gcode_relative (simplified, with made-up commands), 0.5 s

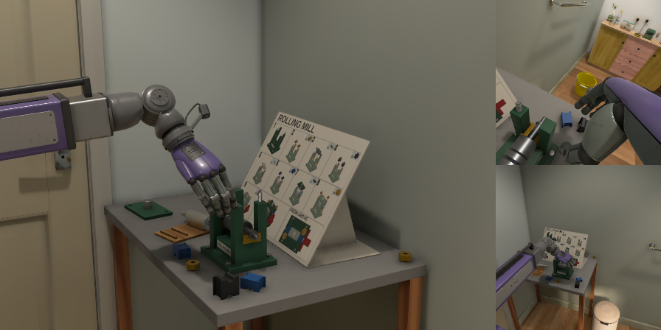R 684 -65 159, 36 6 -93, 15 -99 0, 55, tips 15 13 122, 21 83 123, 4 82 123, -13 82 120, -28 84 106. Base. Camera 265 -1266 555, 36 90 -25, 93 -37 -1

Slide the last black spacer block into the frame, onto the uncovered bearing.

G91 G1 X-33.0 Y-78.6 Z-62.3 A0.0 B1.0 C4.7 S55.8
